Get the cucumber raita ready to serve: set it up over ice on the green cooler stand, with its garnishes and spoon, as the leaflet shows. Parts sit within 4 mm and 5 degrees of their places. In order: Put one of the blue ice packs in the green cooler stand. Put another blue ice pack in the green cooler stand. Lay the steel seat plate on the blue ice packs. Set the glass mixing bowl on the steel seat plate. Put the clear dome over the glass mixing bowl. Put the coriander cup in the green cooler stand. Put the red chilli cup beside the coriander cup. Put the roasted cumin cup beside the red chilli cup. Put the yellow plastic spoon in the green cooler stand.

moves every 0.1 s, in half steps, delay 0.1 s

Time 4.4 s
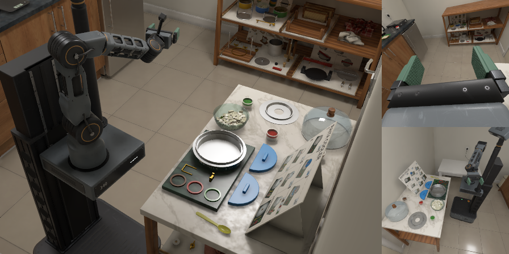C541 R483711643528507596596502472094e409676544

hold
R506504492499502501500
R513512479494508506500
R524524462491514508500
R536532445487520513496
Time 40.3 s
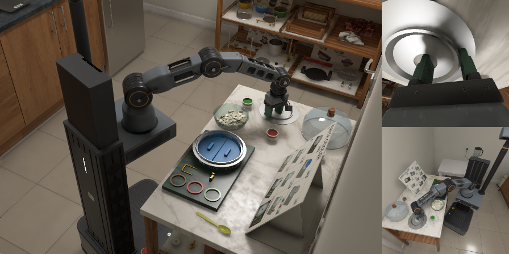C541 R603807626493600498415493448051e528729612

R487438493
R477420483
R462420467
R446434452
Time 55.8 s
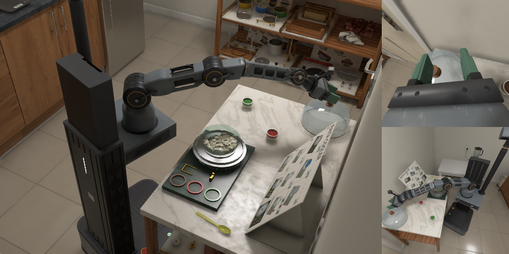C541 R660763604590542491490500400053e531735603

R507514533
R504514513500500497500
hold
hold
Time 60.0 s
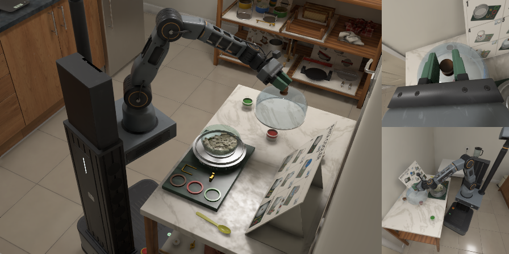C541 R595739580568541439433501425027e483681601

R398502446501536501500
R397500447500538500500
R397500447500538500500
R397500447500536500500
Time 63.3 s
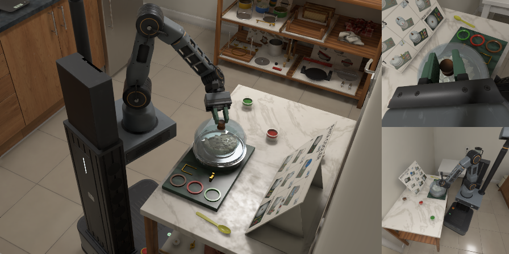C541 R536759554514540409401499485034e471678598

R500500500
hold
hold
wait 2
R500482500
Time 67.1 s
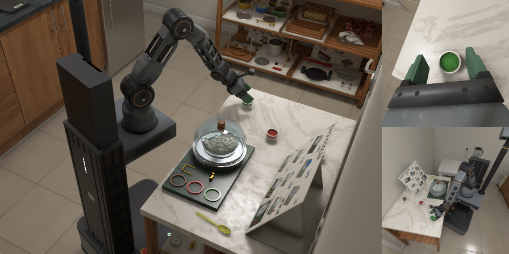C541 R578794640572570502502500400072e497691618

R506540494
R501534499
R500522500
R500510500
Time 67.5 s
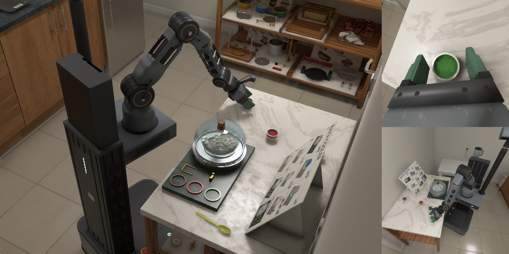C541 R579801639572569502502500400072e502695619

R500502500
hold
R500500500500500500460
R500500500500500500460
R500500500500500500460
R500500500500500500460
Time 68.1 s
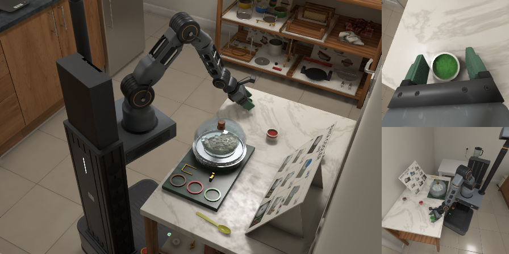C541 R579802639572569502502500400063e502696619

R500500500500500500460
R500500500500500500460
R500500500500500500490
R500500500500500500490
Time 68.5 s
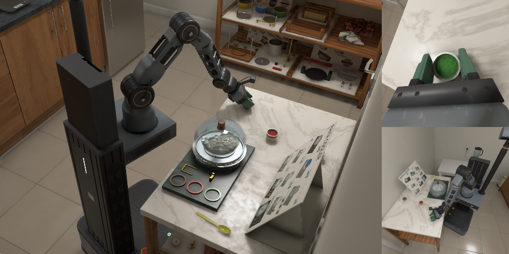C541 R579802639572569502502500400048e502696619

R500500500500500500490
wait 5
R500480500
R500458500
R499430499
R500410500
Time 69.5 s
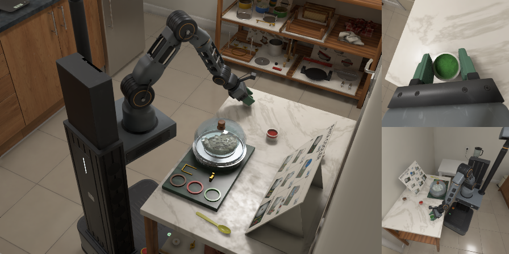C541 R579793639572569502502500400048e497691617

R500402500
R500402497501502499500
R499404484501504499500
R496408467500506500500
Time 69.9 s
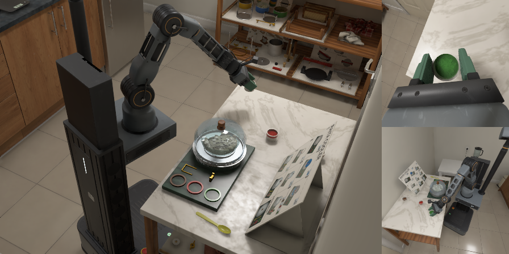C541 R579771638572569501501501400048e483683610

R492420441499512499500
R486436418497520500500
R482462402499524501500
R481484392500524500500
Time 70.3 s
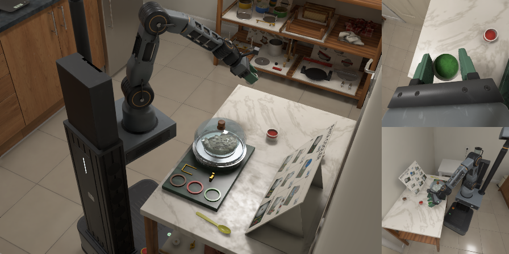C541 R576757621571569492488500401048e472678603

R481494387500524500500
R479498385499526501500
R478502387499526501500
R476502388500526500500
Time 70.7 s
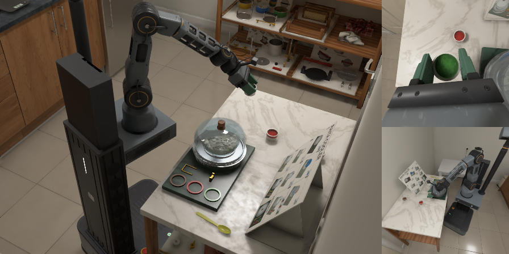C541 R571757596569570479470501405048e466677599

R472502390500528500500
R468502388497528500500
R465502388497526500500
R462500391499526501500
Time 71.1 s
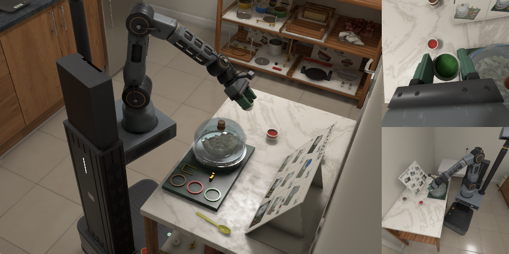C541 R564757572563569465452501413048e462676597

R461500392499526501500
R457500394499526501500
R454502394499526501500
R449502395500526500500
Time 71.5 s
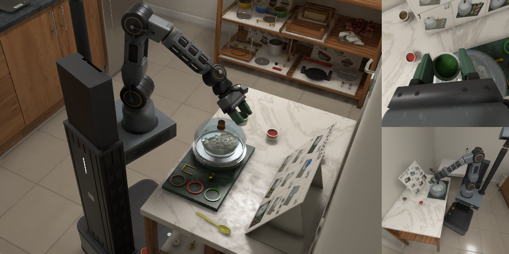C541 R555757549555569454436500423048e460676596

R447502398500528500500
R445500399499528501500
R442500399499526501500
R441502401499526501500
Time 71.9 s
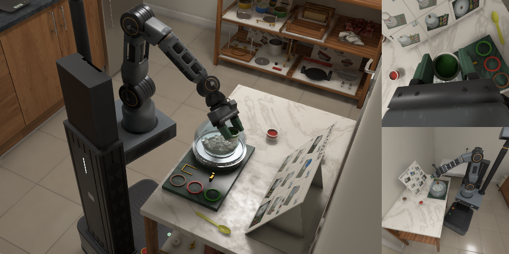C541 R543757527545570444422501438048e461676594

R441506401499526501500
R444516404499524501500
R451532416500522500500
R459548433500518500500
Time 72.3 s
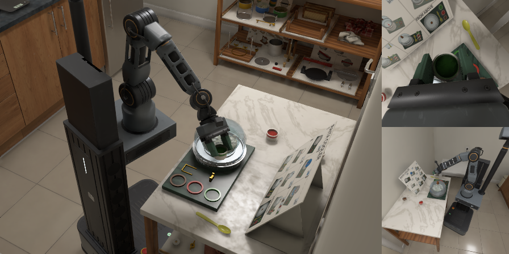C541 R531761507534570437412500452048e465677588

R472558455500512500500
R482564470500508500500
R489570483501506501500
R494572491
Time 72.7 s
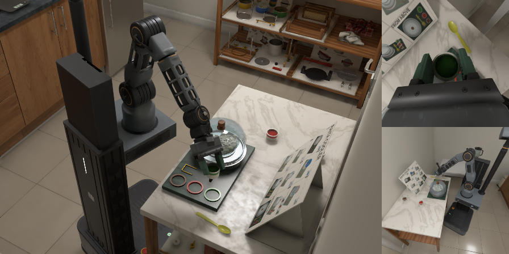C541 R526774499530569434409500459048e472680578

R497576497
R500574500
R501564501
R500550503
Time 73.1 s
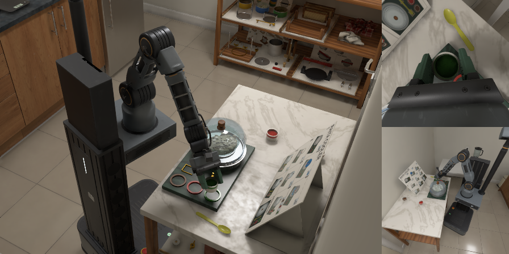C541 R526789498529569434409500459048e480686569

R499526501
hold
hold
R508512503499502501500
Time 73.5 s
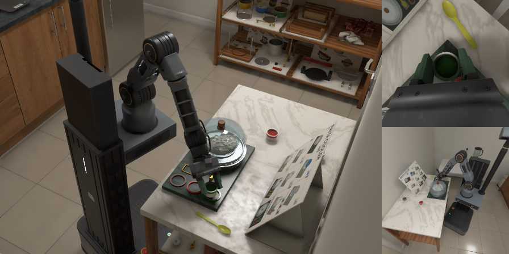C541 R526793499530569434409500459048e481687567

R516522504499502504500
R513522504
R503516503
hold
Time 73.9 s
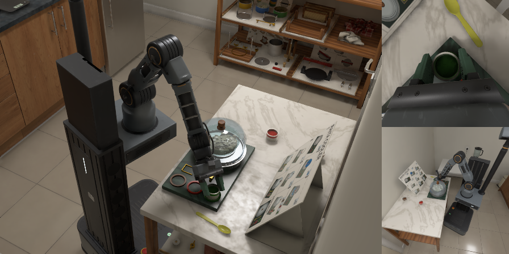C541 R528797499528569434408498460048e485690565

hold
R500502500500500500512
hold
hold
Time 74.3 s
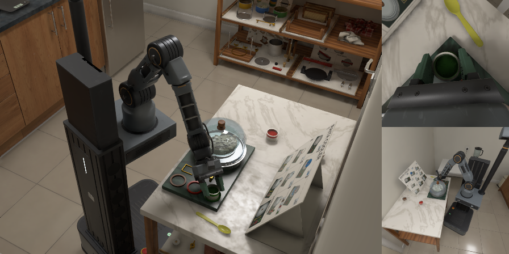C541 R528797499528569433408499460048e485690565

hold
hold
hold
hold
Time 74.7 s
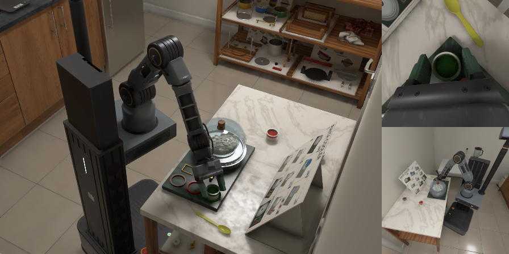C541 R528797499528569434408498460060e485690565

hold
R500482500
R500460500
R499432501
R501414501500498500500
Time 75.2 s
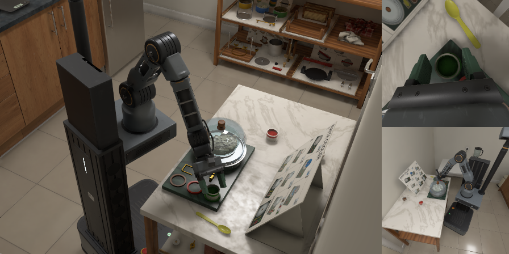C541 R528789499528569434408498460060e481686570

R508408509500496500500
R517412520499494499500
R534422537499490499500
R548436554497486500503
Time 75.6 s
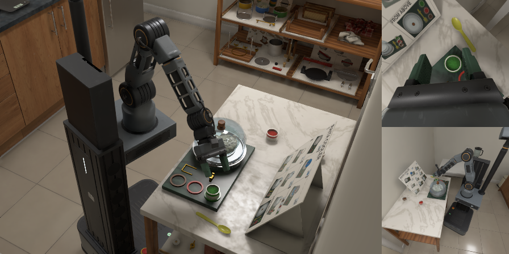C541 R532770504532569435410499455060e471680581

R561458570497482500500
R568478579500478500504
R572490584500476500500
R572498587500478497505
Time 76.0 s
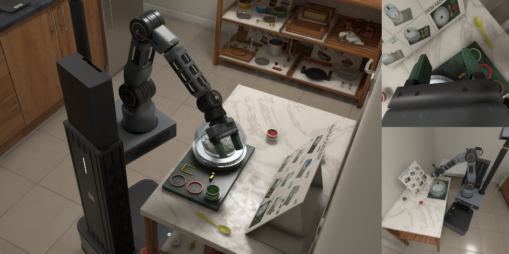C541 R547763521541568440419498442064e470678588

R572502587500478497500
R572502587499476499500
R573500585499476499500
R572500587500476497500
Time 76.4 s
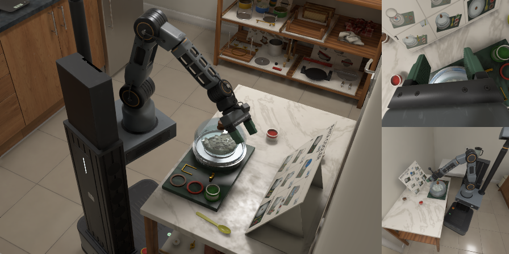C541 R562763540552567447430498429065e473679591

R572502587500476497500
R572502587500478497504
R573500585500478497500
R572502587500476497505
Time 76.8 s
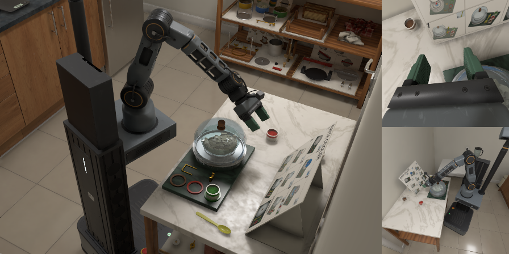C541 R578763559562566456443499418065e480680593

R572508587500476497500
R569516584500478497504
R561532572500480500500
R549548558500484500500
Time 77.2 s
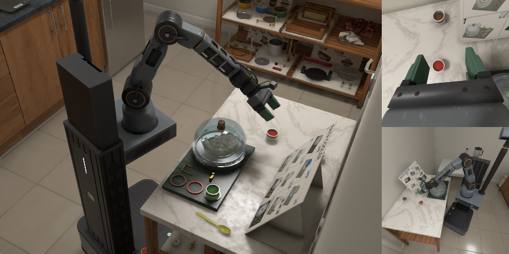C541 R593767577569565467457499410071e490684596

R535560541501488499500
R523568528501492499500
R513574516500494500500
R508574509
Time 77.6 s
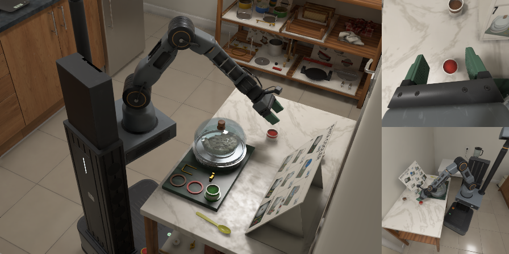C541 R598781584571565472463500407071e501691598

R503562503
R500548500
R499526499
hold
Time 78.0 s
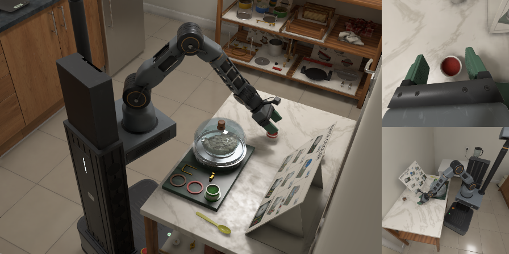C541 R599792584571564472464500407071e507696598

hold
R499512496
R499526493
R499536493501500499500
